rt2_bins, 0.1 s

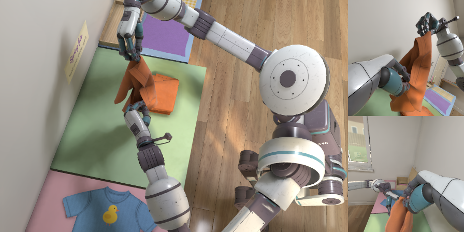R 730 -28 1274, -32 37 -87, 36 90 25, 0, tips 22 54 150, 31 70 154, 6 68 152. L 689 52 1057, -3 -88 -47, -88 24 -41, 0, tips 23 -54 151, 37 -64 154, 6 -65 153. Base. Camera 481 874 2389, 5 -52 -85, -98 -19 6

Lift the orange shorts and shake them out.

0 128 126 125 128 129 123 255 128 128 128 128 128 128 128 128 128 129 133 129 133 127 130 255 128 128 128 128 128 128 128 128 128 128 128 128
